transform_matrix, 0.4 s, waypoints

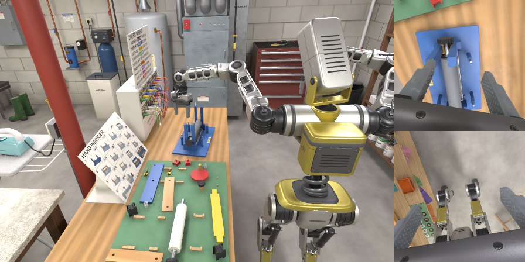R 395 -80 361, 0 0 -100, 0 -100 0, 110. L 349 597 250, -5 2 -100, 45 89 0, 66. Base. Camera -823 382 833, 86 10 -50, 10 -99 -4
right matrix: 1.000 0.000 0.000 0.395 0.000 -1.000 0.000 -0.080 0.000 0.000 -1.000 0.361; gripper: 0.110
left matrix: -0.893 0.448 -0.046 0.349 0.447 0.894 0.020 0.597 0.050 -0.003 -0.999 0.250; gripper: 0.066
base: 0.000 0.000 0.000

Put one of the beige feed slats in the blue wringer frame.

left matrix: -0.753 0.654 -0.072 0.204 0.652 0.756 0.053 0.636 0.089 -0.007 -0.996 0.221; gripper: 0.067
